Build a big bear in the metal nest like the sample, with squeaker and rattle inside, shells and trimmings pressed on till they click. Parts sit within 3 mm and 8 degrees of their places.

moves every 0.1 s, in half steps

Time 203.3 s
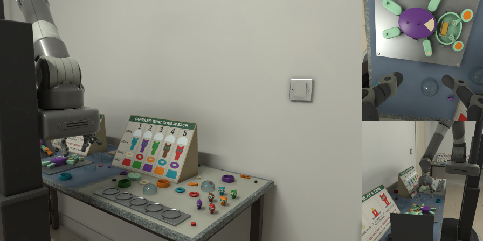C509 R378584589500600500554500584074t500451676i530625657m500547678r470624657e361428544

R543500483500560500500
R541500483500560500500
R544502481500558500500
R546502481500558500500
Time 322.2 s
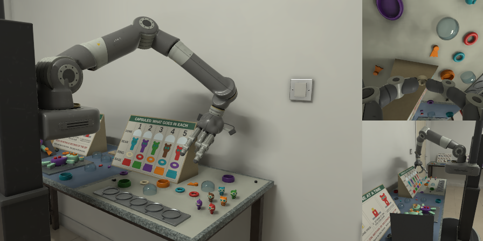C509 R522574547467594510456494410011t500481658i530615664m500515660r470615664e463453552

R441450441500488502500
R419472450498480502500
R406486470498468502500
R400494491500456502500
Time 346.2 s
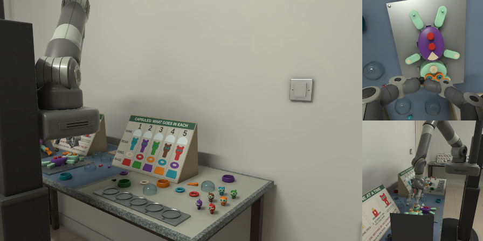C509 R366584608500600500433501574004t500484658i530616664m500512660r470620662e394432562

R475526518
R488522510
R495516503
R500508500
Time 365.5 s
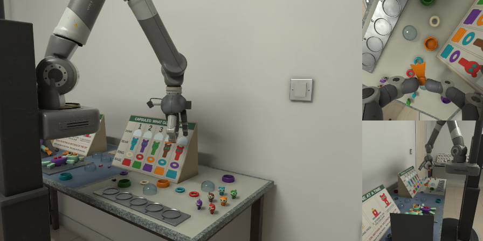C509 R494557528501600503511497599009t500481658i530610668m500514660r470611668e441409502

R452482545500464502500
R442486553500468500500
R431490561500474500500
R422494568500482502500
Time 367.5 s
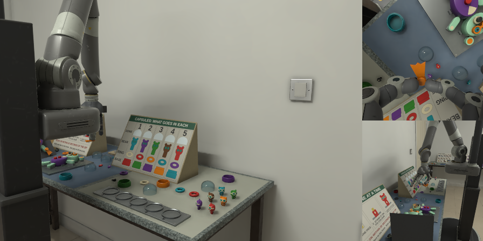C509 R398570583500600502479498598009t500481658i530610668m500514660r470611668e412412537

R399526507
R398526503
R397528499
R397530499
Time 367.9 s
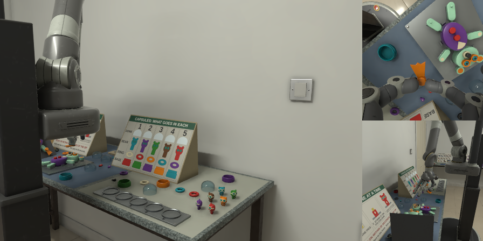C509 R378575584500600503478497598009t500481658i530610668m500514660r470611668e397417544

R399530499
R400532503
R404534506
R415532510
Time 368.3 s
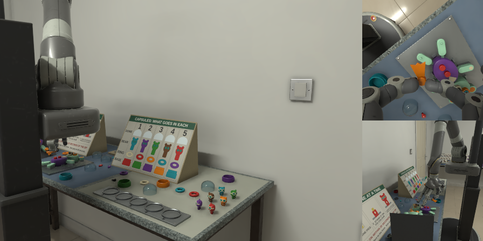C509 R353584585500600503478498598009t500481658i530610668m500514660r470611668e381424550

R431526511
R452524510
R472524507
R488520502
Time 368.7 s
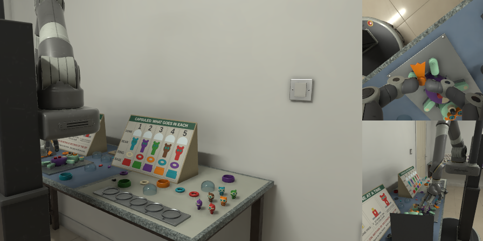C509 R344589587500600503478497598009t500481658i530610668m500514660r470611668e372430554

R496514501
hold
hold
R500500500
hold
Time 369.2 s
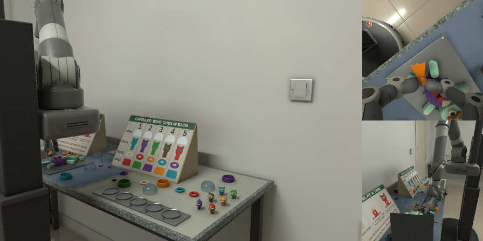C509 R343591587499600503478497598009t500481658i530610668m500514660r470611668e371431554

R498500500
R493504505
R488508512
R485510516
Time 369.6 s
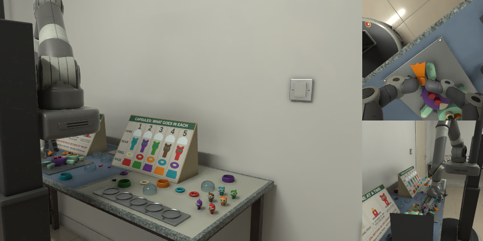C509 R341592589499600503478497598009t500481658i530610668m500514660r470611668e370433555

R483510515
R483510515
R486510514500502500500
R492512509
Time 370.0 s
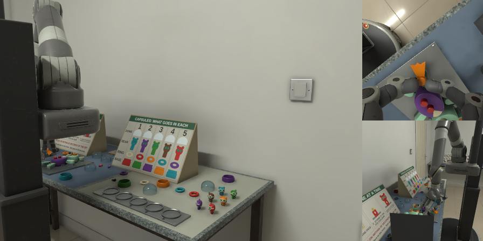C509 R338594592500600503479497598009t500481658i530610668m500514660r470611668e368436558

R497514504
R500512500
R500510500
R500506500
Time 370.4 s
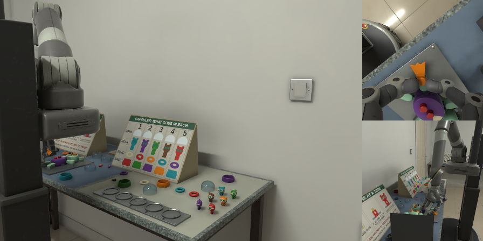C509 R338597592499600503479497598009t500481658i530610668m500514660r470611668e367438559

R502504500
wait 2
R500502500m500499500
Rt500501500
Rt500499500m500501500
Rt500497500m500502500
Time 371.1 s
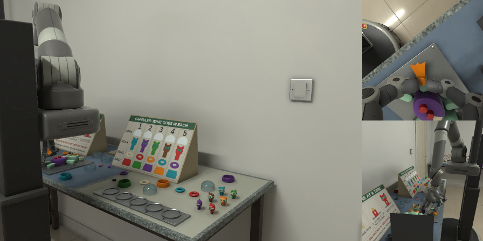C509 R338597592499600503479497598010t500481658i530610668m500514660r470611668e367439559

Rt500496500m500504500
Rt500495500m500505500
Ri500507495m500506500r500507495
Ri500510493r500510492
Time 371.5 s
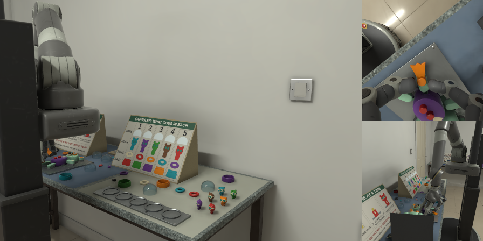C509 R338598592499600503479497598020t500477658i530614665m500520660r470614665e367439559

Ri500510492r500510492
Ri500508494r500507494
R500498498i500505496r500505496
R500490500496500499500i500503498
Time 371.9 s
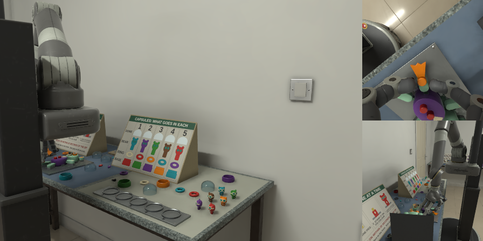C509 R338597592500600502479498598023t500476657i530624658m500522660r470624658e367439559

R498484500494500499500
R498488500
hold
hold
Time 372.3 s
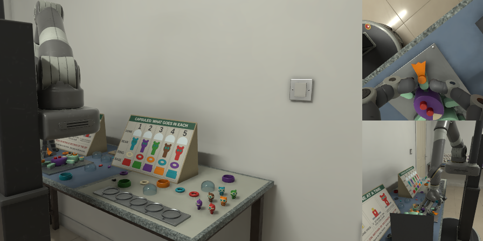C509 R337595592500600500479500598023t500476658i530625657m500522660r470624657e369438559

Rt500504500m500496500
Rt500505500m500495500
hold
Rt500504500m500495500
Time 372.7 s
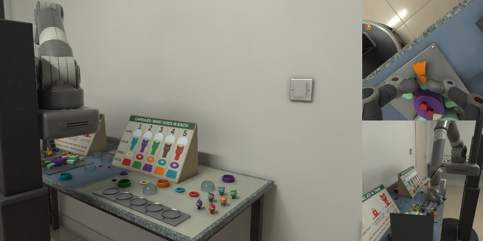C509 R337595592500600500479500598014t500480658i530625657m500517660r470624657e369438559

Rm500495500
Rt500503500m500495500
Rt500504500m500495500
Rt500504500m500495500
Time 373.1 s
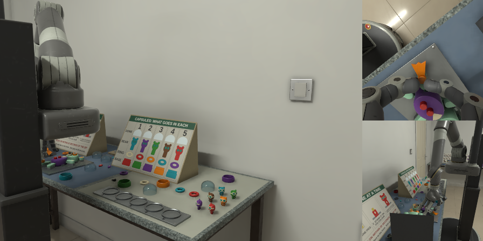C509 R337595592500600500479500598004t500484658i530625657m500511660r470624657e369438559

Rt500504500m500495500
Rt500504500m500496500
R500500500t500504500
R500506500t500505500
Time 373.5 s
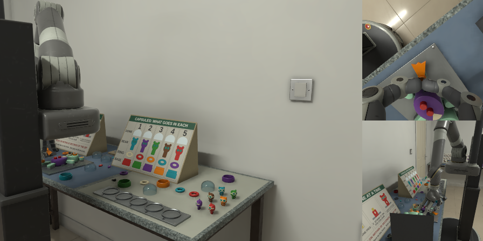C509 R337595592500600500479500598000t500487659i530625657m500508660r470624657e369438559

R500514500t500501499m500498499
R500518500i500498502m500497498r500496503
R500524500t500501499i500497503m500496499r500495505
R500532500t500501500i500496503r500494505
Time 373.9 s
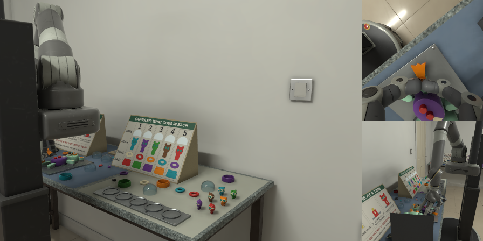C509 R337597592500600501479499598000t500487656i530622659m500507658r470621660e368440560

R502540500r500495504
R502538500i500497502
Ri500496503
R502536498
hold
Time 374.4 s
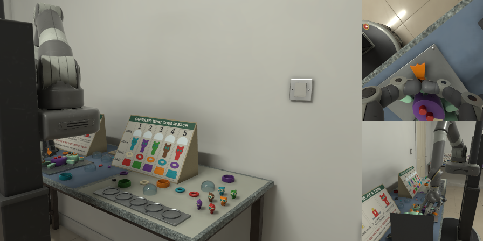C509 R337598592499600501479499598000t500486654i530617663m500507656r470617664e367440561

R502532498m500498503r500499501
R502506498t500499503i500501499m500502503r500501499
R505476497t500494504i500505496m500510504r500505496
R516456491498506500500t500489502i500508494m500515502r500508493
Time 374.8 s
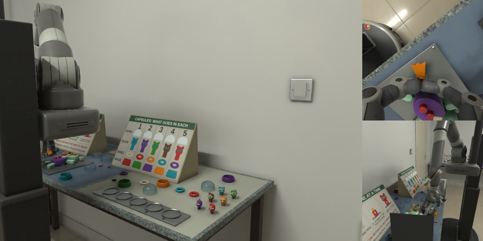C509 R338596592500600500479500598002t500485657i530618662m500510659r470618663e369438559

R532444479500512500500r500507494
R557452465500522500500
R576458456500532500500i500501499
R587462454500536502500
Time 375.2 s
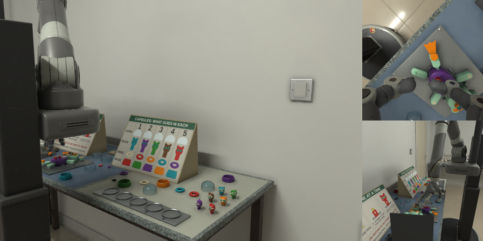C509 R349585585500600501496499600022t500476658i530624657m500522660r470624657e376426551

R591464455500536502500
R590464462498536500500
R588464472498536500500
R587464486500536500500
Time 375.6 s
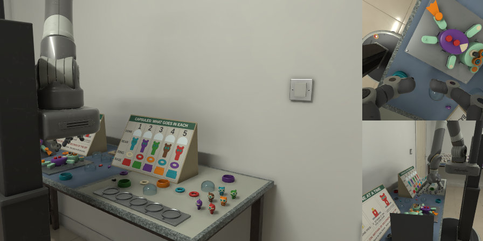C509 R369577577499600501524499597023t500476658i530625657m500522660r470624657e388416542

R587464499500536500500
R590464507498536500500
R593466512498536500500
R598466510500534498500
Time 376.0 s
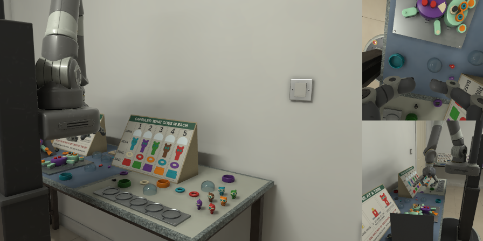C509 R390568578498600501550500587023t500476658i530625657m500522660r470624657e400411534

R602464507500534498500
R601466501500534500500
R602466497500532500500
R601466489500532498500
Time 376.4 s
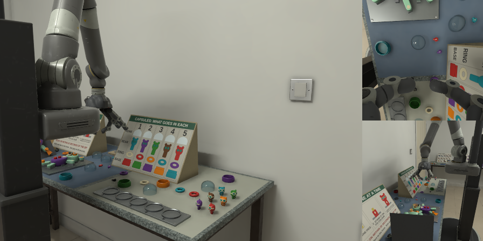C509 R412561578498600502571500571023t500476658i530625657m500522660r470624657e408407525

R600466482500534498500
R597466476500534498500
R596466474500534498500
R591464475500536498500
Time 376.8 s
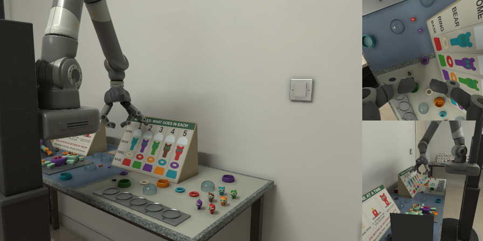C509 R435553573499600504587499549023t500476658i530625657m500522660r470624657e412404517

R588464480500536498500
R590464493500536498500
R594464506498536500500
R597466516498536500500
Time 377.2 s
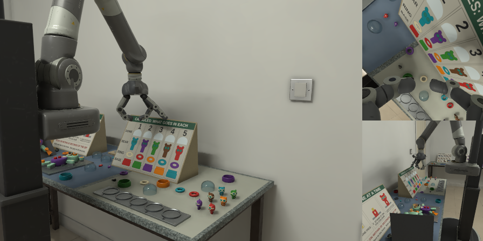C509 R452545571501600504597498526023t500476658i530625657m500522660r470624657e415404514

R598468523500534498500
R597470529500534498500
R596470532500534498500
R595474536500532498500
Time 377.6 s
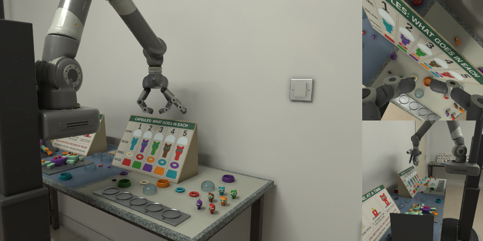C509 R474538577501600504600499499023t500476658i530625657m500522660r470624657e421407520

R595480540500530498500
R594494542500524498500
R594512542502516498500
R586540541
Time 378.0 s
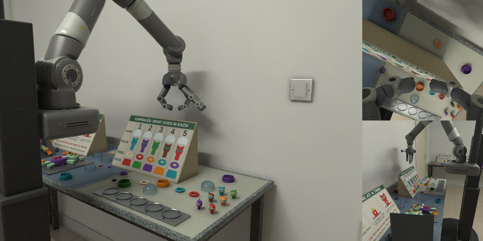C509 R498536587503600503597498477023t500476658i530625657m500522660r470624657e431414532

R575564537
R557584532
R542592525
R526580515
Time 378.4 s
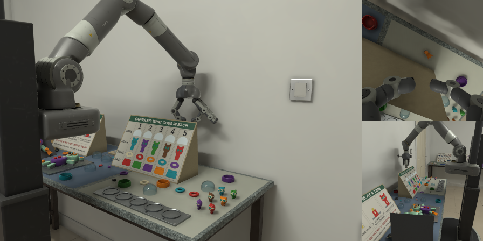C509 R512553594502600503597498476023t500476658i530625657m500522660r470624657e444428545

R513564508
R507556505
R507554505500500498500
R508554503
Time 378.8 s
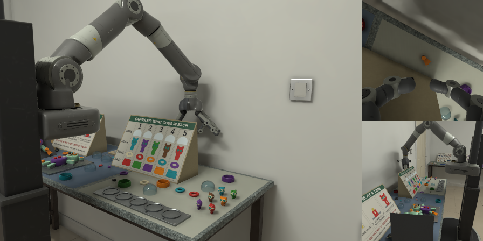C509 R515566596503600503597498476023t500476658i530625657m500522660r470624657e449436549

R506554503
R504552503
R504550503
R502546502
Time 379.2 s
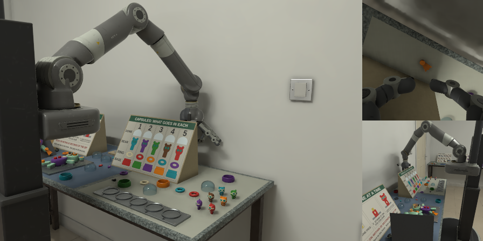C509 R516578596503600503597498476023t500476658i530625657m500522660r470624657e453443553

R502538500
R502534500
R500536500
R500536500
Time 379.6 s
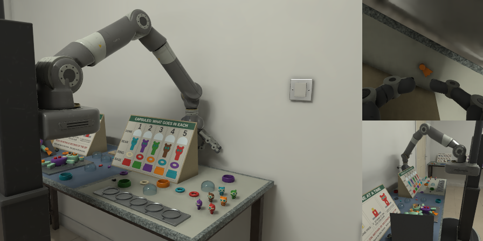C509 R516587597503600503597498476023t500476658i530625657m500522660r470624657e456448555

R500536500
R500526500
R500516500
R500506500
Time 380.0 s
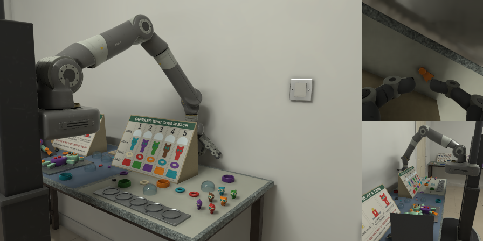C509 R516593597503600503597498476023t500476658i530625657m500522660r470624657e458452557

hold
hold
hold
R500514498
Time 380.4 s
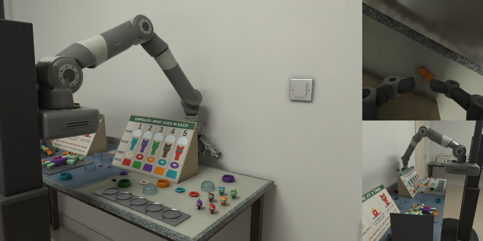C509 R516593597503600503597497476023t500476658i530625657m500522660r470624657e458452556

R502528498498500498500
R502538498496502497500
R502540500
R500536500
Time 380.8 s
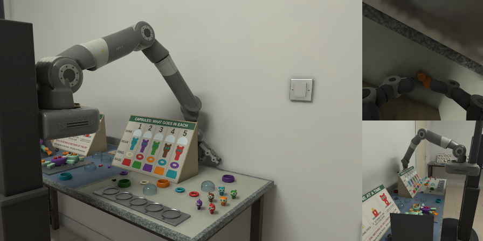C509 R517602596504600501597496476023t500476658i530625657m500522660r470624657e459458559

R500526500
R500516500
R500510500
hold
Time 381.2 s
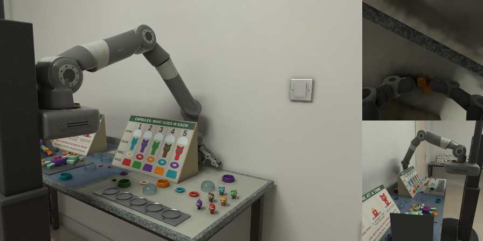C509 R517605597505600502597496476023t500476658i530625657m500522660r470624657e460461560

hold
Rt500506500m500496500
hold
Rm500496500
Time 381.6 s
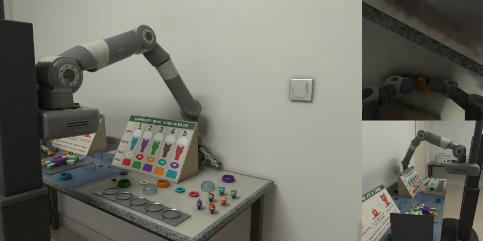C509 R517605596505600502597496476015t500480658i530625657m500519660r470624657e460461560

Rt500504500m500496500
Rm500496500
Rt500503500m500496500
Rt500499500m500500501
Rt500500499i500497502m500498499r500497502
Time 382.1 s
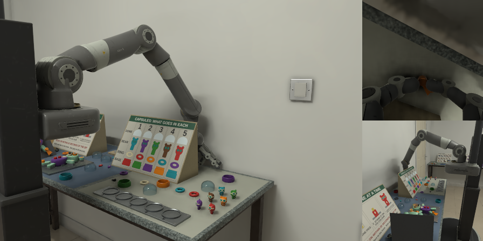C509 R517605596505600502597496476010t500482658i530625657m500516660r470624657e460461560

Ri500495505r500494505
R500500500t500502499i500493506m500497499r500494505
R500496500i500492506r500495504
R500494500r500494504
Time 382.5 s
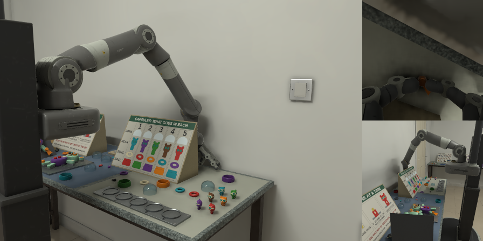C509 R517605596505600502597496476009t500482658i530617663m500515660r470618662e460460560

R500492500i500495504r500494504
R500484500i500496503m500497499
R500478500r500497502
R500476500r500498502
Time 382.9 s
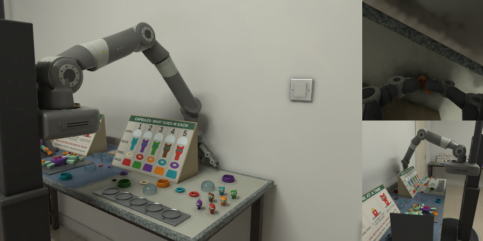C509 R517602596505600502597496476009t500482658i530612667m500515660r470613666e459458559

R500478500
R500480500
R500486500
R500494500
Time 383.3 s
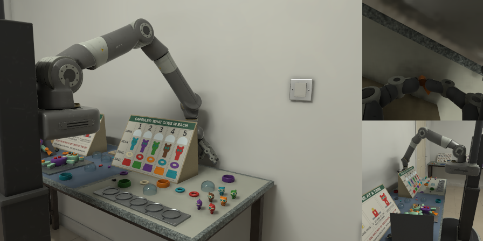C509 R517597596505600502597496476009t500482658i530611668m500515660r470611667e458455558

hold
R500500500
hold
R500496500
R500486500
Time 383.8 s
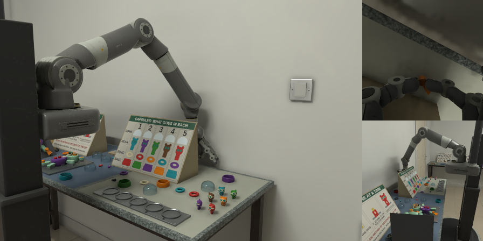C509 R517597596505600502597496476009t500482658i530611668m500515660r470611667e458455558

R500474500
R500466500
R500464500
R500466498
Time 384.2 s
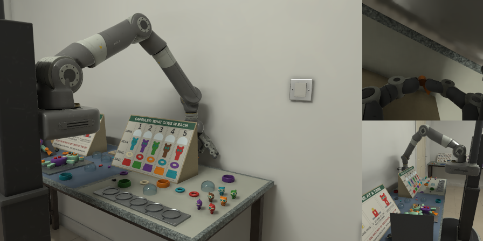C509 R517589596505600502597496476009t500482658i530611668m500515660r470611667e456450557

R500464500
R500458500
R500450500
R500448500
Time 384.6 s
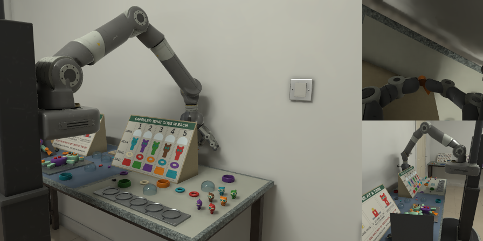C509 R517579596505600502597496475009t500482658i530611668m500515660r470611667e453445555

R500448500
R500448500
R498448500
R496448499
